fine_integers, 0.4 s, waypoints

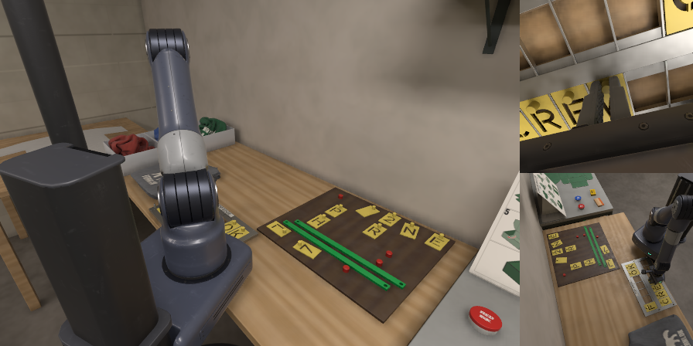R 298 209 29, 1 -2 -100, -41 -91 2, 11. Base. Camera -352 -372 625, 80 40 -45, 44 -90 -1
29780,20916,2904,30506,-6529,175,1098,0,0,0

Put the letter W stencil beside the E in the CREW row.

29753,20812,2851,30476,-6554,191,2597,-4,-5,-2
